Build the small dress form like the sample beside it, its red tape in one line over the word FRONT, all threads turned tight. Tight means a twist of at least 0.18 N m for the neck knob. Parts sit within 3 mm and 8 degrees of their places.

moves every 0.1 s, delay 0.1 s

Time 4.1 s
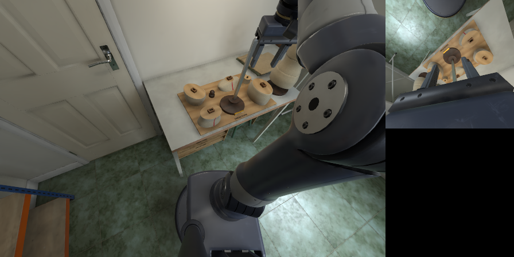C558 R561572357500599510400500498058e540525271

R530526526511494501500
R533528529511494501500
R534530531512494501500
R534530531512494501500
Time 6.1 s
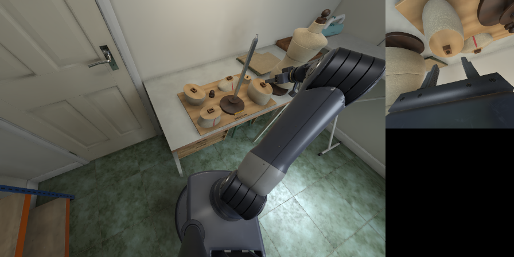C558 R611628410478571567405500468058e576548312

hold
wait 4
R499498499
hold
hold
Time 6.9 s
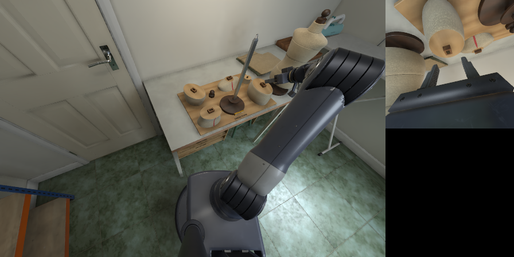C558 R611628410478571567405500468058e576548311

hold
R498511506
R496522513500501500500
R494526517
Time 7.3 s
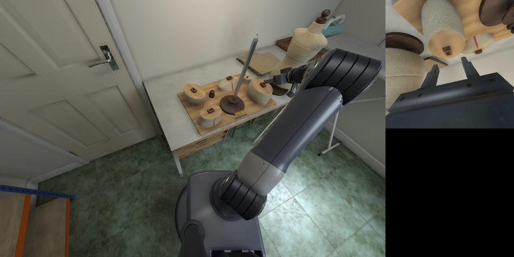C558 R610632412478571567405500469058e577551314

R494523516
R496517512
R497510508
R498504503
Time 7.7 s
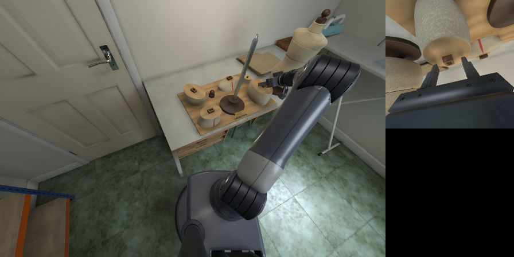C558 R608640418478571567405500469058e578556320

hold
hold
R500499499501500500460
R500499499501500500460
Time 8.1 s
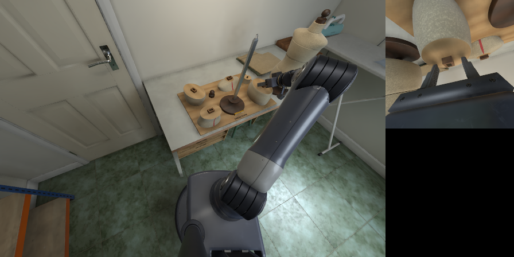C558 R608641419478571567405500469054e578556320

R500499499500500500460
R500499499500500500460
R499499499500500500464
hold
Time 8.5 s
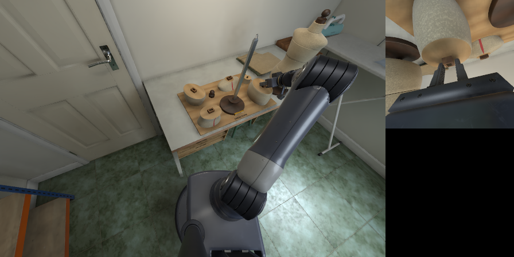C558 R608641418478571567405500469022e578556320

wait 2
R500498499
R499492498500501500500
R498483497500502500500
R496472493500505500500
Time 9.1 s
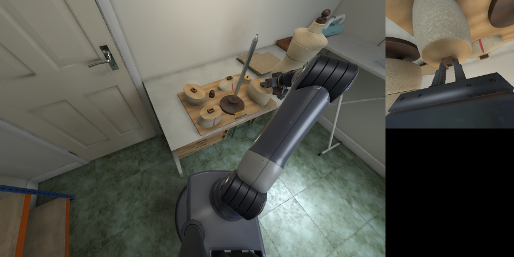C558 R608639418479571567405500470022e576554318

R493462489500508500500
R490457483500512500500
R487455479501515500500
R485455475501517500500
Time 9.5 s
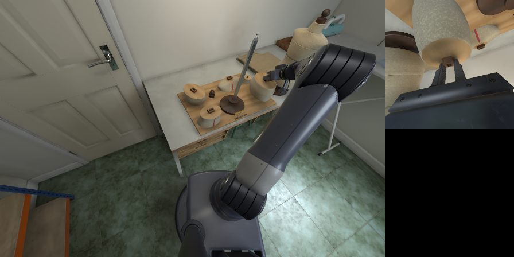C558 R605623413489571570401500485022e566541307

R485457474500518500500
R485460474500517500500
R485462473500516500500
R485464473500516501500
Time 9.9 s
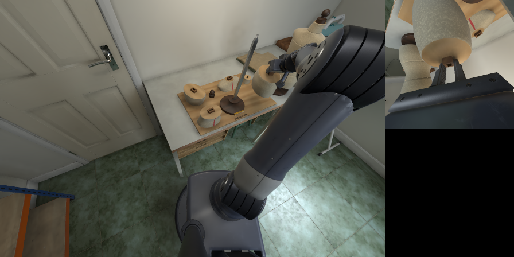C558 R598605402508571570401501511022e553530290

R485466474500516501500
R485467474500516500500
R483468473500516500500
R482469473500516501500
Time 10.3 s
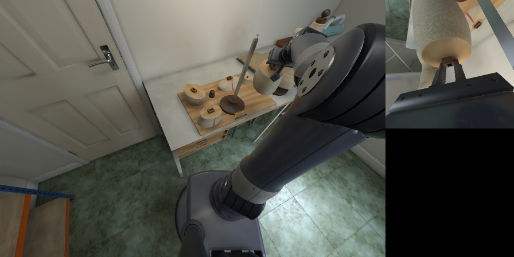C558 R591590390525571566406500535022e543526275

R480469473500516501500
R478469474500517500500
R476469474500518500500
R473469475500518500500
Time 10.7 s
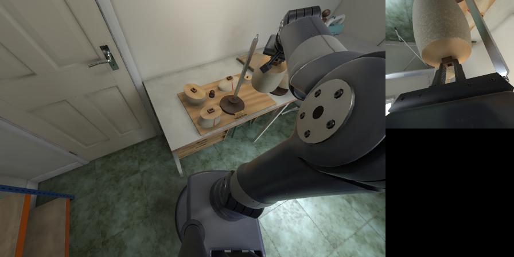C558 R582577379540571558418500557022e538525262

R471469476500519500500
R469471476500520501500
R468473477500519501500
R472477480500516500500
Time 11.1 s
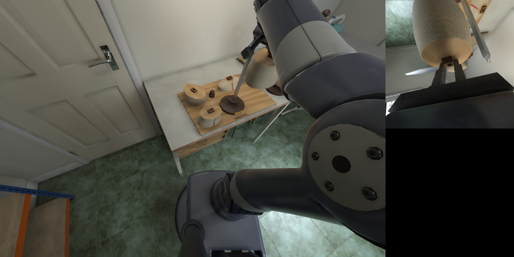C558 R569564368555571544437500578022e539525257

R477481484500514500500
R482487488500511501500
R486491492499508501500
R491494495499505500500
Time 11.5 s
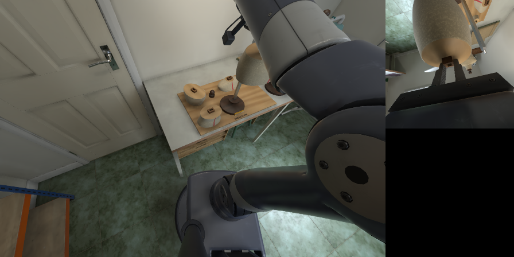C558 R560556362562571534453499588022e539525260

R495496496500503500500
hold
R499498499
hold
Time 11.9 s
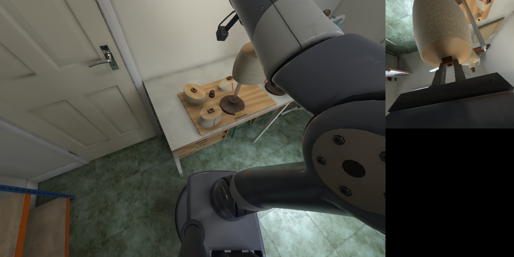C558 R558555360564571531457500590022e539525260

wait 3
R501500500
hold
R501500500
R501500500
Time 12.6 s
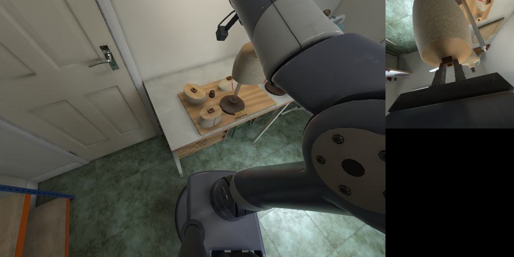C558 R557555360564571531457500590022e539525260

hold
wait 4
R502492505
R503483511
R505475518500501499500
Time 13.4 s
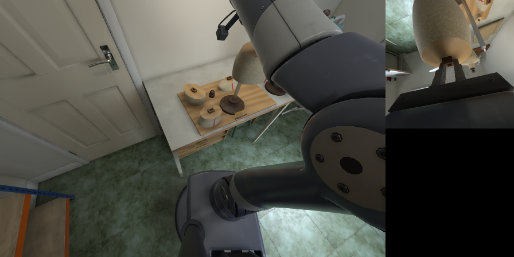C558 R558553362563571531457500590022e538525263

R506470523
R507469527
R507470529
R507474531
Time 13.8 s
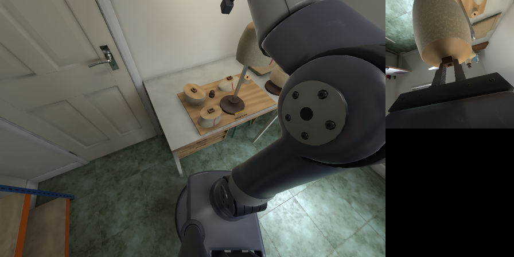C558 R560540373564571530458500591022e536526278

R507480534
R507488538500499499500
R506496539
R505501532501499499500
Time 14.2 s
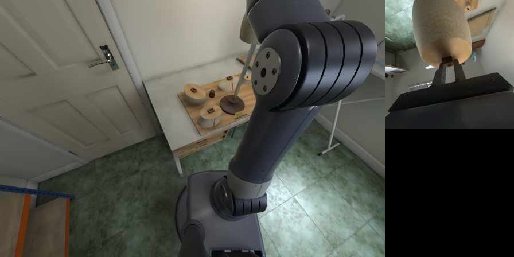C558 R563534388564571530457501590022e534532298

R503503524
R502504513
R501507506
R501504500
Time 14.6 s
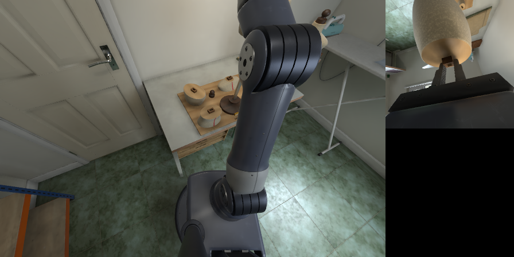C558 R564536398565570531456501590022e534535305

hold
R501499498
hold
hold
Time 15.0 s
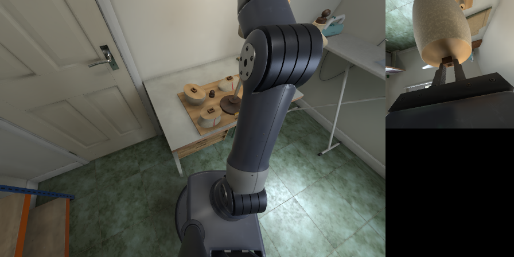C558 R564537398565570531456501590022e534535305

R500501499
R500503499
R500504498
R500503498
R501503498
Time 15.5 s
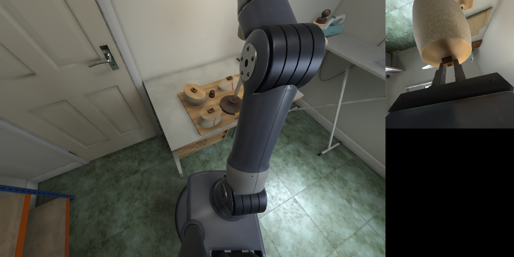C558 R564539398565570531456501590022e534534303

R501503499
R501504499
R500504499
R500504498
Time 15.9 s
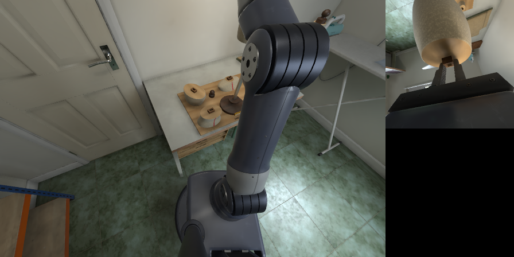C558 R564541398564570531456501590022e534533302

R500503499
R501503499
R501504499
hold
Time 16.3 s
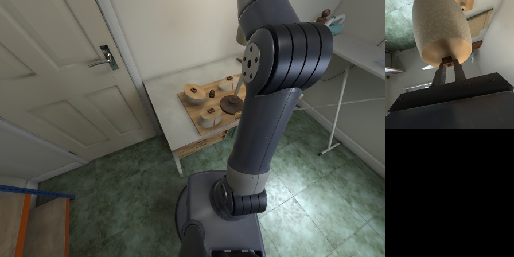C558 R564543398564570531456501590022e534533301

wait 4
R500498498
hold
hold
R500498498
hold
R501501498
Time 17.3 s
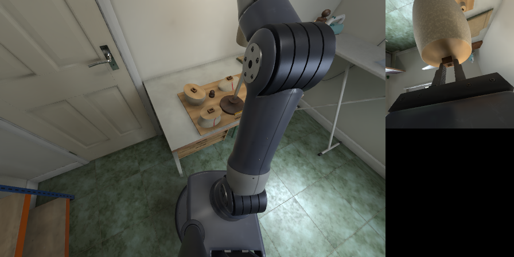C558 R564544398565570531456501590022e534533301

R501513499
R500528499
R500541499
R500548499
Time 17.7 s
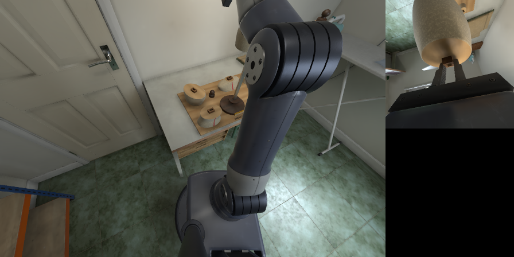C558 R564552398565570531456501590022e535531297

R500551499
R500551499
R500551499
R500552499
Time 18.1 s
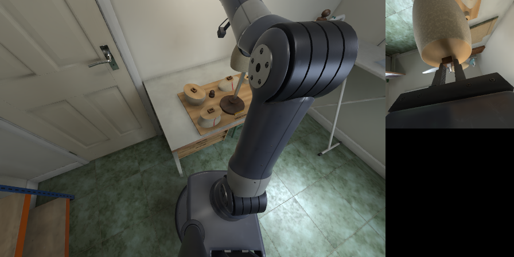C558 R565575398565570531456500590022e535530295

R500551499
R500551499
R500551499
R500551500500500500500
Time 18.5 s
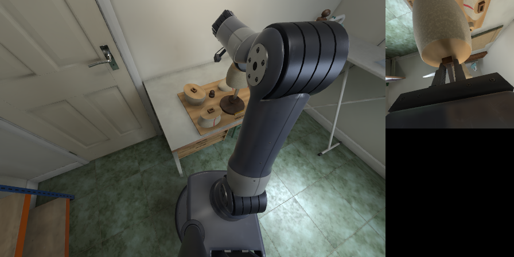C558 R564595398564570531456500590022e534531298

R500551500
R500548500
R500534500
R500519500
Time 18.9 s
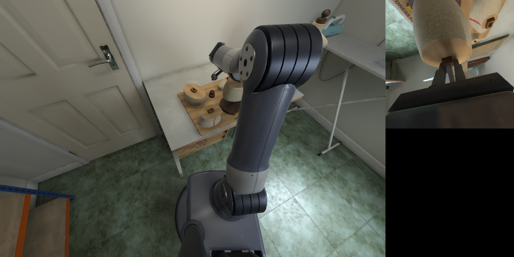C558 R565620398565570531456501590022e533536307

R500510499
R500507499
R500503500
hold
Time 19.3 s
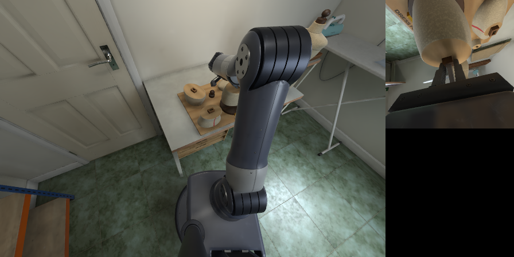C558 R565625398564570531456501590022e533537309

hold
R500498500501500500524
R500497500
hold
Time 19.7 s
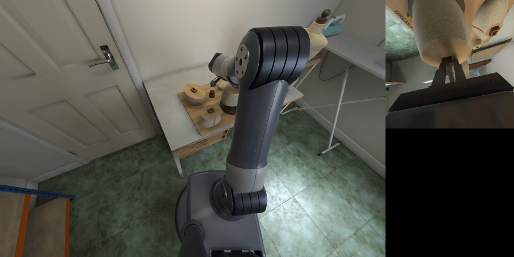C558 R564625398564570531456500590026e533537309

R500497498
R497495497
R492492494
R481488488
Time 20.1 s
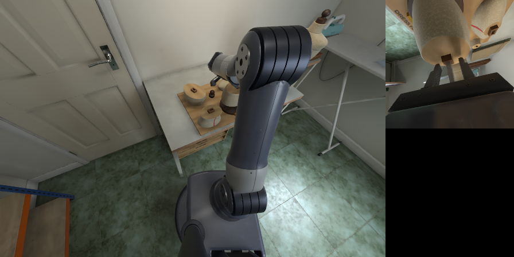C558 R564624398564570531456500590046e533536308

R470486482500499500500
R460489476
R453495470
R451497466500499501500
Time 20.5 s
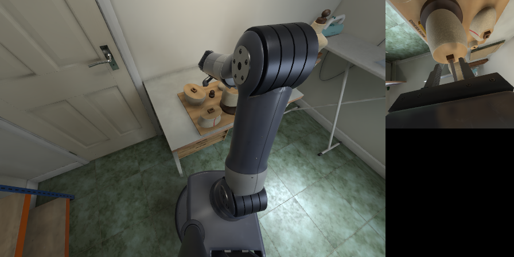C558 R549619389564570532455500589046e528532299

R453498464
R456507463
R459517464499499500500
R467521469
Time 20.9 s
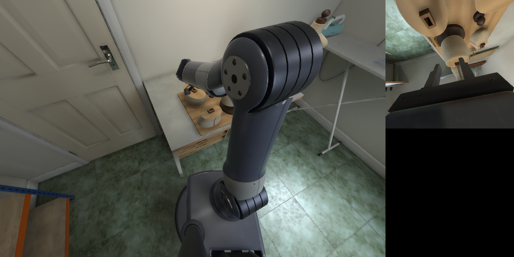C558 R528620373563570533454499589046e522531292

R476521475
R486521483500500501500
R495519492
R501513498
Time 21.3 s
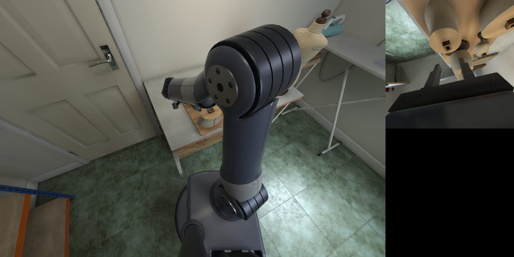C558 R519629364563570534453500588046e518532293

R503507500
R503503500
R503501500
R502500500
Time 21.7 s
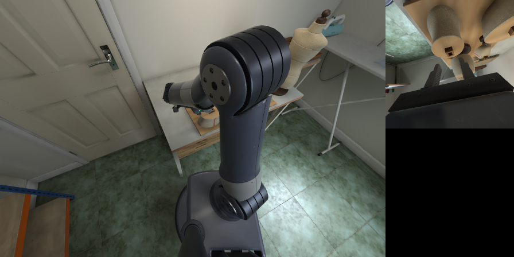C558 R519632364563570533453500589046e517532294

hold
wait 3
R501500501
hold
hold
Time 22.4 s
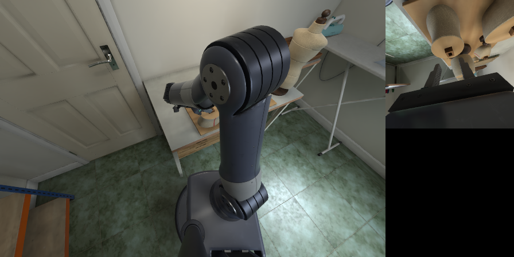C558 R520633364563570533453500589046e517533294

hold
R506508504
R512517509500499501500
R514521510499499501500
R514519509
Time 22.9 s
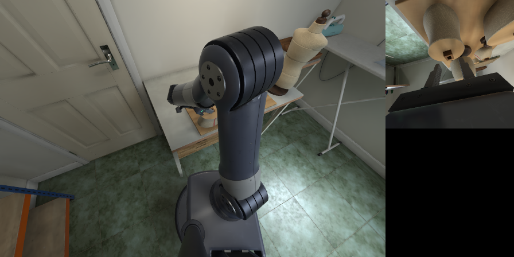C558 R523639368562571533453500588046e517534299

R511514506
R508509503
hold
hold
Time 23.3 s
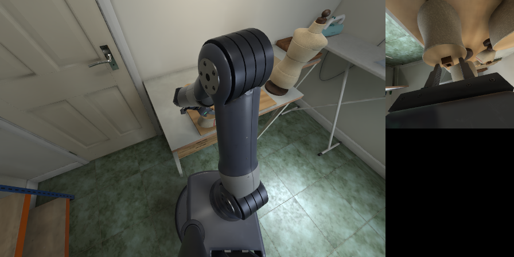C558 R527643369562571533453500588046e516536302

hold
R501500500500500500460
R501500500500500500460
R501499500500500500460
R501499499500500500466
